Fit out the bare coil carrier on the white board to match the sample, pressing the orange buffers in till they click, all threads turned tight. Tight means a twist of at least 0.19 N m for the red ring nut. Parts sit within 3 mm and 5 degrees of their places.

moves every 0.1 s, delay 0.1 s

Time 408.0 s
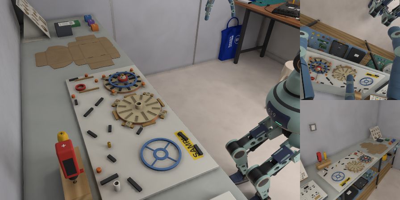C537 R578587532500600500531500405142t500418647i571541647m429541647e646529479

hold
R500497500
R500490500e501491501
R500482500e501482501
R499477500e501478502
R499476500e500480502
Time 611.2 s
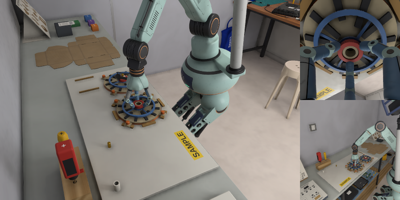C537 R485659451500600501577499564041t500471646i525514646m475514646e522535499

R500500500500524500500t500515494i480489490m521489490
R500499500500547500500t500513495i482491492m518489492
R500500500500558500500t500512496i483492493m517490493
R500500500500559500500t500511496i484492493m516490493
R500500500500560500500
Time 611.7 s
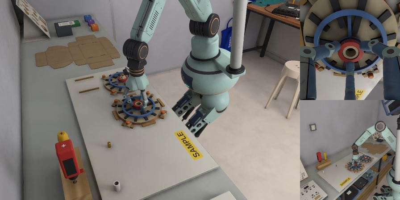C537 R485659451500600501600500501042t500471646i526514646m475515646e522535499

R500500499500560500500i484493494m515490494
R500500499500559500500t500511496
R500500499500560500500
R500500499500559500500
R500500499500559500500
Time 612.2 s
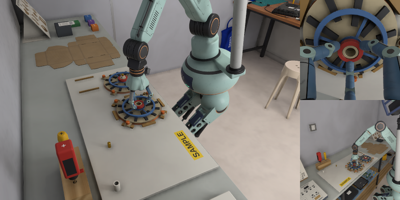C537 R485659451500600500544500410042t500470646i526514646m475514646e522534499

R500500499500560500500
R500500499500560500500t500512496i483494494
R499500499500559500500
R499500499500559500500
R499500499500559500500
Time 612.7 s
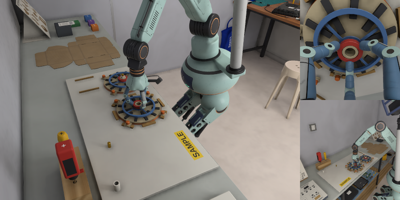C537 R485659451500600501439501421042t500470646i525513646m475514646e522535499

R499500499500560500500
R499500499500559501500
R499500499500559501500
R499500500500560500500i485495494m515493494
R499500500500560500500
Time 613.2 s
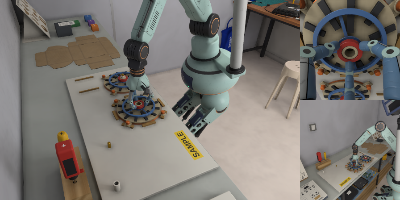C537 R485659451500600501402500520042t500470646i525514646m474513646e522535499

R499500500500559500500
R499500500500560500500t500511496i486495495m515493494
R499500500500561501500
R499500500500560501500i487495495
R500500500500560500500i487494495
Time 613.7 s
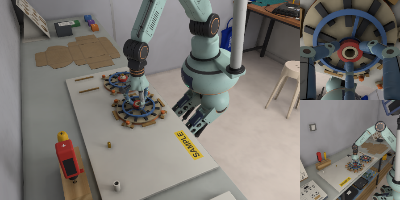C537 R485659451500600501475499597042t500470646i524514646m474514646e522535499

R500500500500556500500i486494494
R500500500500535500500
Rt500511496i485493494m517492493
Rt500512496i484493494
Rm517491493
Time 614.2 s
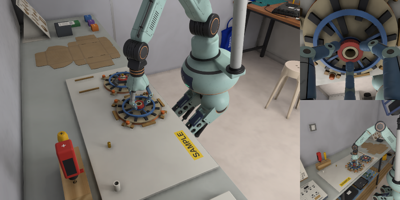C537 R485659451500600500538500592042t500471646i525514646m475514646e522535499

Rt500509497i488494495m513493495
Rt500503499i496498499m504498499
Rt500499500i501500500m499501500
Rt500497500i503501500m497502500
Rt500497500i503502500
Rm498501500
Rm498501500
Rt500498500i502501500m498501500
R500500500500496500500
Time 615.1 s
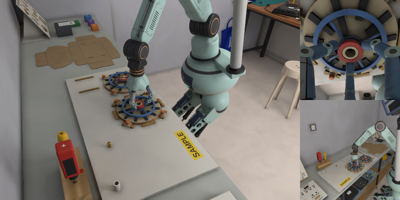C537 R485659451500600500538500593051t500467646i529516646m471517646e522535499

R500500500500476500500
R500499500500454500500t500499501
R500499500500443500500i501501501
R500500500500441500500
R500500500500441500500
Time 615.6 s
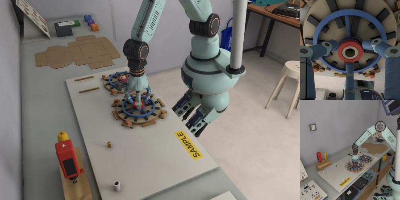C537 R485659451500600501481499598054t500465647i530517646m470517646e522534499

R500500500500440500500
R499500500500441500500
R499500500500441500500
R500500500500441500500
R500500500500441500500
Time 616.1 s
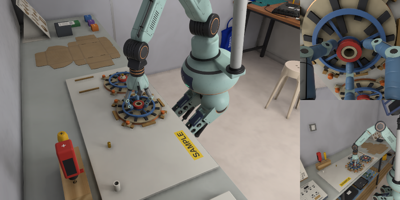C537 R485659451500600500401500515055t500465647i531518647m470517646e522534499

R500500500500441499500
R500500500500441499500
R500500500500440500500
R500500500500440500500
R500500500500441500500
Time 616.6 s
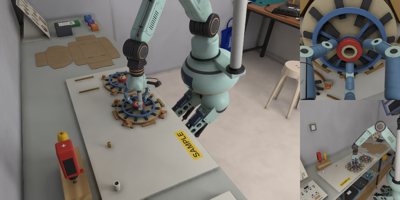C537 R485659451500600500434500425055t500465647i531518647m470517646e522535499

R500500500500440500500
R500500500500440500500
R500500500500441500500
R500501500500440500500
R500500500500441500500
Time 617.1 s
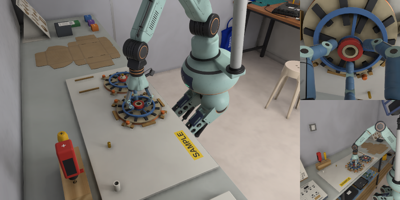C537 R485659451500600500539500408055t500465647i531518647m470517646e522535499

R500500500500441500500
R501500500500440500500
R501500500500441500500
R500500500500441500500
R499500500500441500500
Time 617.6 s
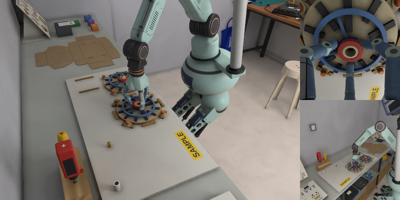C537 R485659451500600501600500506055t500465647i531518647m470517646e522535499

R500501500500445500500t500506500i495497500m504498501
R500500500500466500500
R500500500500488500500i495497500m504498500
Rt500503499i495497499m505498499
R500500500500504500500t500500499i498499499m503499499
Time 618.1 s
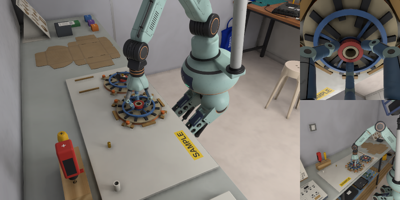C537 R485659451500600501577499564046t500470647i527516647m472516647e522535499

R500500500500525500500t500500499
R500500500500547500500t500500501i498499499m503498499
R500500500500558500500t500501500i497499499
R500500500500559501500t500506498i491496497m507495497
R500500500500559501500t500512496i485492495m513492495
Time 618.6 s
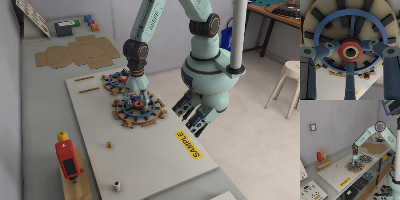C537 R485659451500600501599499511045t500469647i527515647m474515647e521535499

R500500500500560500500i485492494
R500500500500559500500t500510497i486493495m511494496
R500500500500560500500t500508497i488494496m509495497
R500500499500559500500t500507498i489495497m508496498
R500500499500560500500t500506498i490496497m507497498
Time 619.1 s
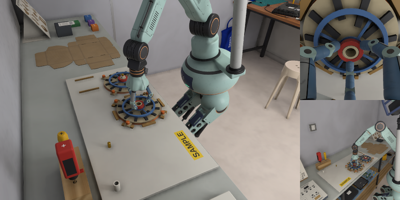C537 R485659451500600501554501416042t500471646i526514646m475514646e522535499

R500500499500560500500i491496497m506497498
R500500499500560500500i491497497m505498498
R500500499500559500500t500506498i492497498
R500500499500559501500t500507498
R500500499500559501500t500508497i491496497m507497498
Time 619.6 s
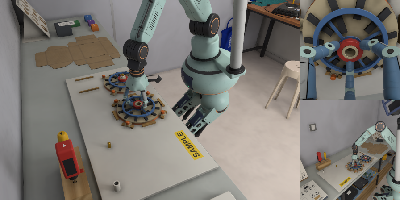C537 R485659451501600501448501415043t500470646i526513646m475514646e521535499

R499500499499560500500t500509497i490496497m508497498
R499500499499559500500
R499500499500559500500t500509497i490495497m509497497
R499500499500560500500
R499500499500560501500
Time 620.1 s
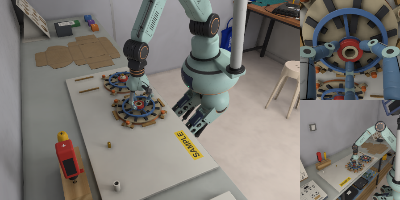C537 R485659451500600501400500509043t500470646i526514646m474514646e521535499

R499500499500559501500
R499500499500559500500
R499500500500559500500
R499500500500559500500
R499500500500559500500
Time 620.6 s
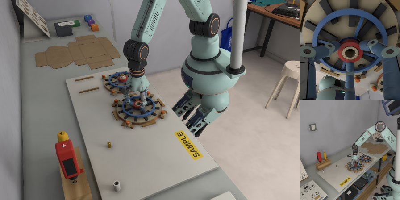C537 R485659451500600501474499597043t500470646i526514646m474514646e521535499

R499500500500556500500i491494496
R499500500500535501500
hold
R499499500500502500500
Rt500509497i490493496m510495497
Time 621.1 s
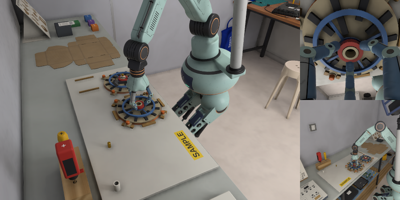C537 R485659451500600501538500592043t500471646i526514646m474515646e522535499

hold
Rt500507498i492494497m508496498
Rt500502499i497498499m503499499
Rt500499500i501501500m499501500
Rt500497500i503502500m497502500
Rt500496500i504502500m497502500
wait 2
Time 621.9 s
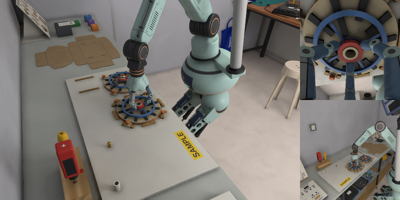C537 R484659451500600500538500592050t500467646i529516646m471517647e521535499

Rt500499500i501501500m499501500
R501500500500496500500t500499500
R501500500500478500500
R500499500500458500500m499500500
R500499500500449500500
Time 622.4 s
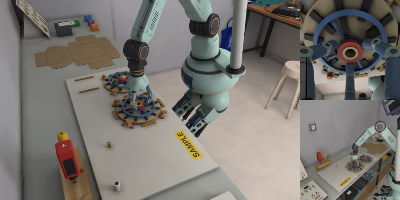C537 R485659451500600500525500597053t500465646i530517646m470518647e522535499

R500499500500448500500
R500500500500448500500
R500500500500448500500i500501500
R500500500500448500500
R500500500500447500500
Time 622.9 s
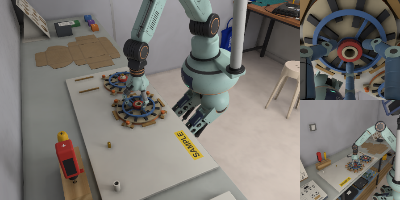C537 R485659451500600500427499568054t500465646i530517646m469518647e522534499

R500500500500448500500
R500500500500447500500
R500501500500447499500
R499502500500450499500t500504500i496497500m505498500
R499501500500470500500
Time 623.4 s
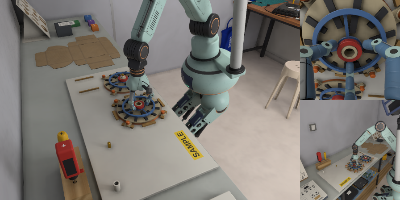C537 R485659451500600500403500476054t500465646i530518646m469518647e521535499

R500500500500490500500m504497500
Rt500501500i499500500m501499500
Rt500507498i492495497m509495497
Rt500516495i481489492m520489491
Rt500524490i473484485m529483484
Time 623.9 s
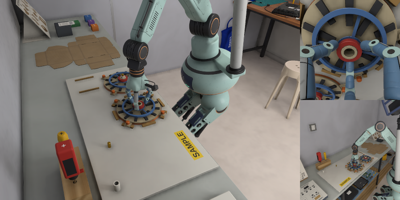C537 R485659451500600500409501459046t500467646i526515646m474515647e521535499

R500500500
R500500500500503500500m527484485
R500500500500520501500m526485485
R500500500500539501500
R500499499500548500500
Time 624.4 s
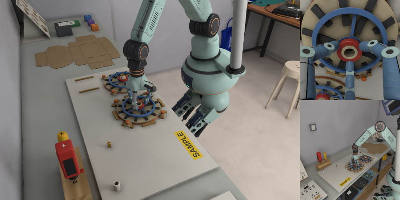C537 R485659451500600500401500489041t500470646i524514645m476514646e521535499

R500499499500548500500
R500499499500549500500
R500499499500549500500
R500499499500550500500
R500499499500548500500
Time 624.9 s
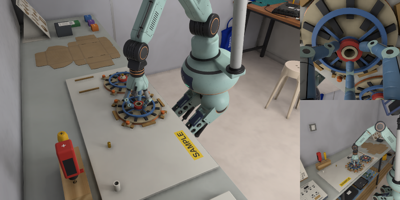C537 R485659451500600501424500565041t500470646i524514645m476514646e521535499

R500499499500544500500
R499499499500539500500
R499499499500535500500m524482485
R500499499500532500500i472490486m523478485
R500499500500531501500t500519492i470493486m521475485
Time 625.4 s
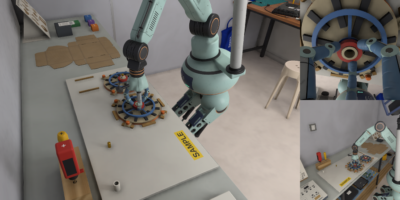C537 R485660451500600501488499599040t500472645i526508645m479520645e521535499

R500499500500530501500i469495486m520473485
R500499499500529500500
R500499499500525500500i469499486m518470484
R500499499500515500500i469503487m515467485
Rt500517493i469507488m512465486
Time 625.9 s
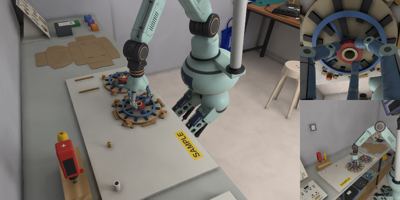C537 R484660451500600501535500594040t500472645i526503644m483524645e521535499

Ri469510489m510463486
Ri470512489m509463486
Rt501512496i476508493m508471492
Rt500504499i493500498m504491498
Rt500499500i501500500m499500500
Rt500497500i503502500m497501500
Rt500495500i503503500m495501500
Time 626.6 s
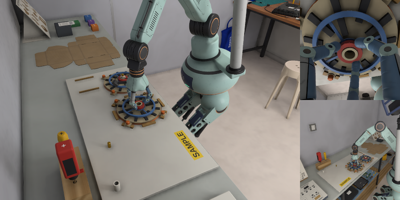C537 R484659451500600500537500593044t500471645i528503645m482526645e521535499

Ri502503500
Rt500499500
hold
R500499500t500499500i503505500m496499500
R500496500t500498501i502508501m494496501
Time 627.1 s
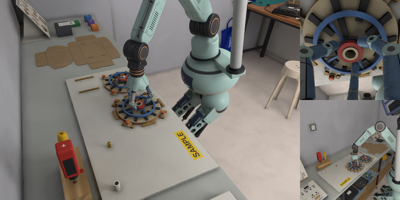C537 R485659451500600501538500593050t500467645i531506645m478527645e521535499

R500493500t500497501i501509501m493494501
Rt500497501i500508502m494494501
R500498500m496496501
Ri500503501
Rm498499500
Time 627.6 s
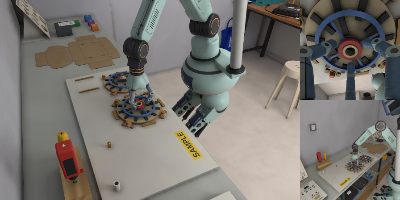C537 R485657451500600501538499593057t500464646i532517647m469520646e522534500

R500499500i500501500m499499500
R500494500
R500488500
R500483500
R501481501
R500482500
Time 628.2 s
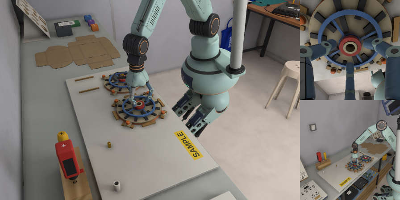C537 R485653451500600501538500593057t500464646i532518647m468519647e524532502

R500487500
R500493500
hold
hold
hold
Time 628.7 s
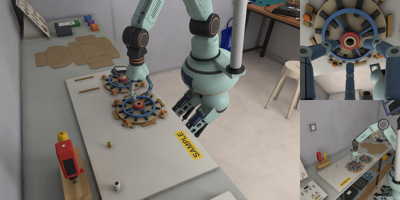C537 R485647451500600501538499593057t500464646i532518647m468519647e526529504

B500501500
B500504500
B499507500
B499511500
B499516500
R500500499 B499519500
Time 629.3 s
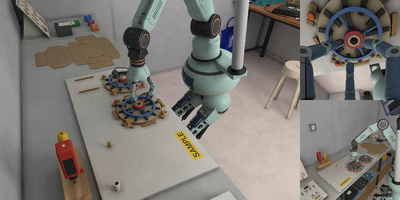C537 R486647447500600500538500593057t500464646i532518647m468519647e528529500

B498522500
B498526500
B498529500
B498531500
B498532499
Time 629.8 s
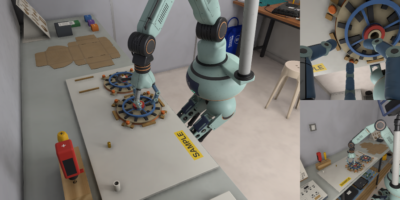C537 R491647435500600501538499593057t500464646i532518647m468519647e532529489

B498535499
B497537500
B497538500
B497539500
B498538500
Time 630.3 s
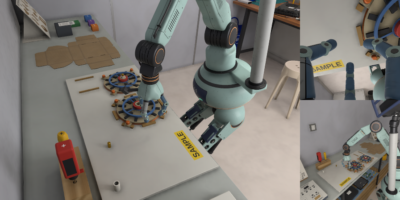C537 R499647416500600501538499592057t500464646i532518647m468519647e539529472

B498538500
B497538500
B497537499
B497535499
B498534500
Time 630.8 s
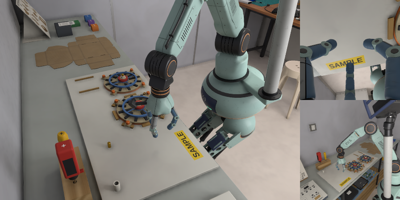C537 R506647398500600501538499592057t500464646i532518647m468519647e547529453

B498532500
B498530500
B498527500
B498524500
B499520500
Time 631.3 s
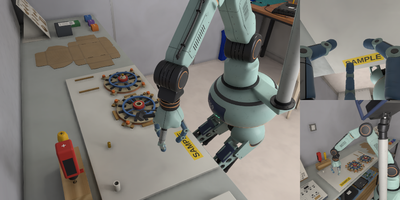C537 R512647382500600501538499592057t500464646i532518647m468519647e553529437

B499517500
B499513500
B499509500
B500505500
hold
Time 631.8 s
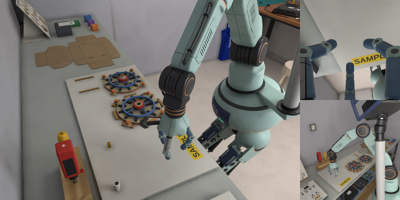C537 R515647375500600501538499592057t500464646i532518647m468519647e556529429

hold
hold
hold
hold
hold
